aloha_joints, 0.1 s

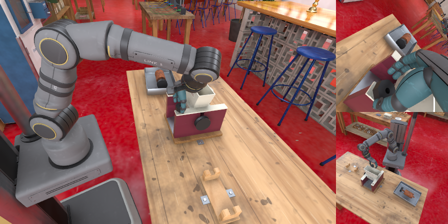R joints 35 18 2 83 34 92 -112, 427 -133 161, 0 0 -100, 25 97 0, 48, tips 12 8 105, 18 69 105, 4 69 105. Torso joints 436. Camera 154 -511 516, 40 65 -64, 87 -49 4
[0.618, 0.318, 0.032, 1.444, 0.593, 1.609, -1.955, 0.59, 0.012, 0.008, 0.105, 0.018, 0.069, 0.105, 0.004, 0.069, 0.105, 0.436]

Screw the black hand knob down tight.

[0.601, 0.249, 0.043, 1.540, 0.600, 1.573, -1.949, 0.46, 0.013, 0.010, 0.105, 0.018, 0.069, 0.105, 0.004, 0.069, 0.105, 0.436]
